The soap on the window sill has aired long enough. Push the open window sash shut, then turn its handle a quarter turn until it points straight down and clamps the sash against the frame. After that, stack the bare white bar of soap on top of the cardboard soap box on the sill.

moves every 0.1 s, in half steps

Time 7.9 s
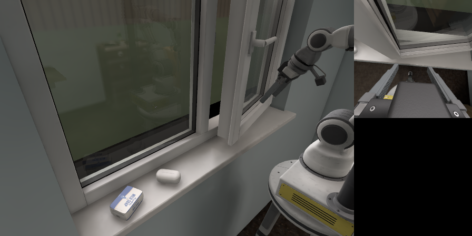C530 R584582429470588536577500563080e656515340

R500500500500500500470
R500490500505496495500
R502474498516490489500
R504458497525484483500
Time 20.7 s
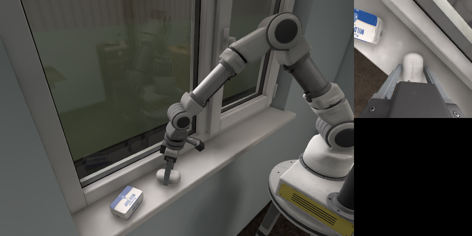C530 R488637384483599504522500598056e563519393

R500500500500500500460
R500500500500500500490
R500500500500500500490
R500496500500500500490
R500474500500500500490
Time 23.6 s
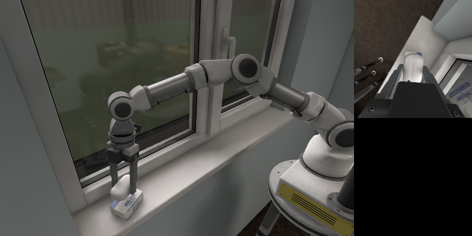C530 R457620356493598484409500542053e542545393

R500500498500500500500
hold
R500500500
hold
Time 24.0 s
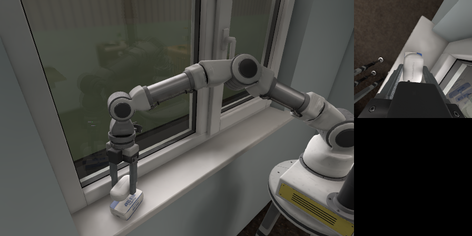C530 R457620356493599484409500542053e542545392

hold
R502512502500498500500
R504526501
R505532503500498500500
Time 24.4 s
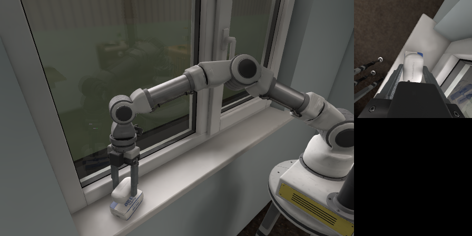C530 R458623356493598484409500541053e542545393

R504528501
R502524502
R500520500
hold
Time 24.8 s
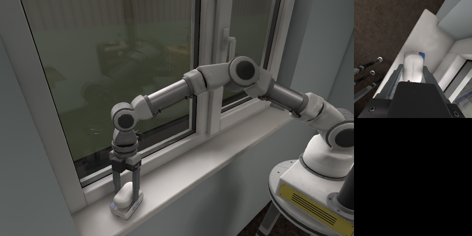C530 R458628356493598484409500541053e542547394

R500502500
hold
hold
R500502500500500500516
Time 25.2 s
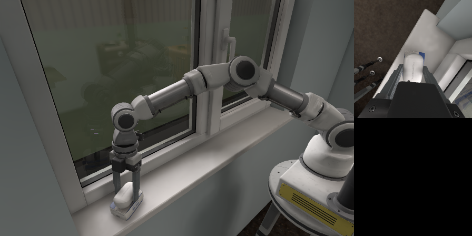C530 R458628356493598484409500541053e542547394

hold
hold
hold
R500488502
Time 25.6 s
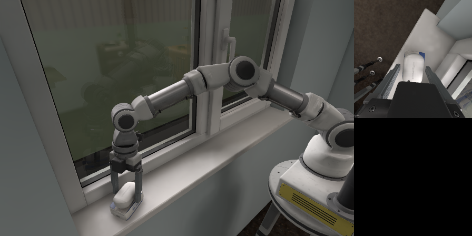C530 R458629356493598484409500541069e541547394

R500468502
R501444504
R503430504
R503420505
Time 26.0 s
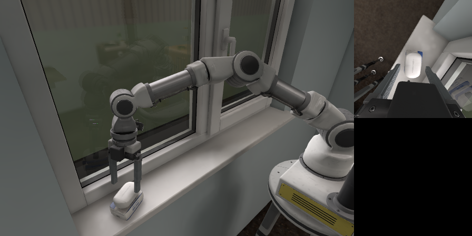C530 R459617357493598484409500541069e543543394

R501414506
R501420506
R503440504
R502464502
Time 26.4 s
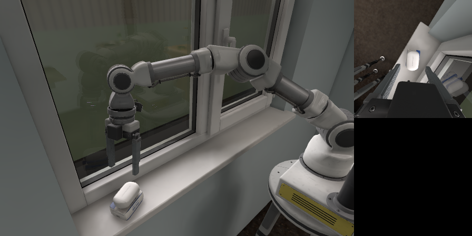C530 R459602358493598484409500541069e546539392

hold
R500498500
hold
R500500502
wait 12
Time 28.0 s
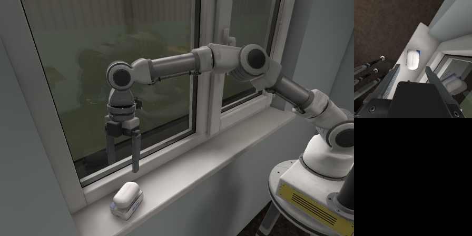C530 R459601358493598484409500541069e546539392

hold
hold
hold
hold
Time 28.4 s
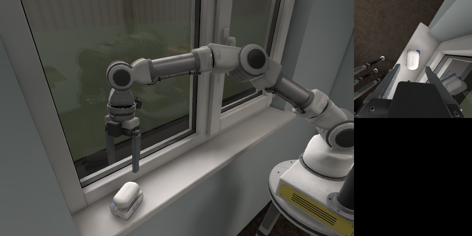C530 R459601358493598484409500541069e546539392

done
